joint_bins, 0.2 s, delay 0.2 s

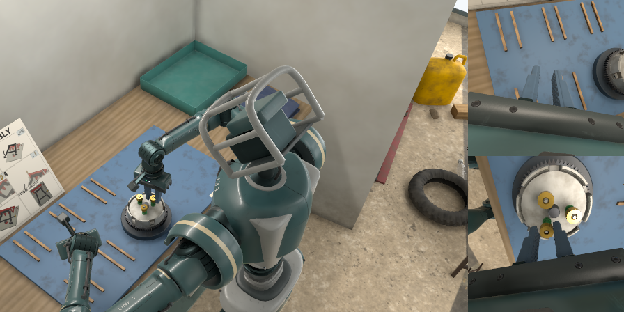R joints 74 19 -88 99 74 -90 158, 408 -18 966, 0 0 -100, 98 21 0, 24. L joints 52 77 -72 124 52 -41 -148, 457 263 997, 59 -30 -75, -44 -90 1, 21. Torso joints 493. Base. Camera -285 737 2233, 34 -61 -72, -82 -56 9

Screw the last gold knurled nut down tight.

135 129 120 129 133 135 46 78 128 128 128 128 128 128 128 48 127 128 128 128
